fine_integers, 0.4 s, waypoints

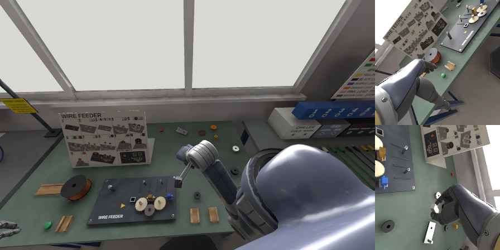R 350 -205 119, -3 -30 -95, 95 28 -12, 11, tips 15 28 124, 15 63 126, 7 45 63, -10 43 56, -22 42 51. L 403 438 132, 0 0 -100, -62 78 0, 96, tips 15 12 123, 21 -106 124, 4 -106 125, -13 -107 122, -28 -104 102. Base. Head -32 43. Camera 102 -42 647, 62 -38 -69, -52 -85 0
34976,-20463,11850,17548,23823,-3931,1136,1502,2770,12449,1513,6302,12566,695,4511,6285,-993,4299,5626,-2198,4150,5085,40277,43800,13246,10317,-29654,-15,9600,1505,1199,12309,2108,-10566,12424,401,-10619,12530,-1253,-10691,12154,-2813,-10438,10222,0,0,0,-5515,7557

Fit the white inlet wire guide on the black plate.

35075,-20650,11758,17613,26513,-2310,0,1502,3476,12257,1612,5598,12372,690,4530,6341,-994,4296,5626,-2169,4149,5072,40297,43832,13234,10317,-29647,-19,9600,1505,1199,12309,2108,-10566,12424,401,-10619,12530,-1253,-10690,12154,-2813,-10438,10222,-1,0,-1,-5514,7557
